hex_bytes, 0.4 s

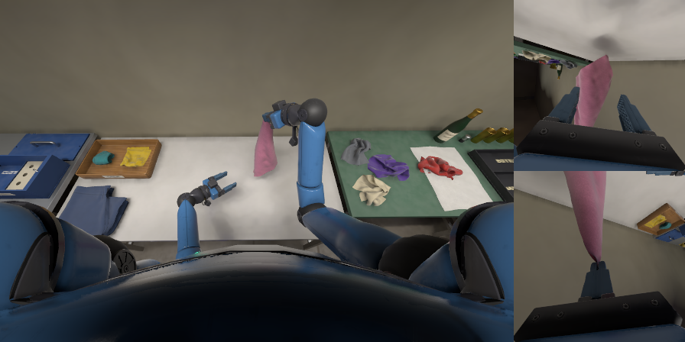R 38 461 502, -50 62 61, -77 0 -63, 2. L -138 766 392, 74 27 61, -64 0 77, 70. Base. Head 0 60. Camera 945, 0 87 50, 100 0 0

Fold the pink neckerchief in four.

80E7C97FA9A47D9924FFF80080080080080080041F800800800800800
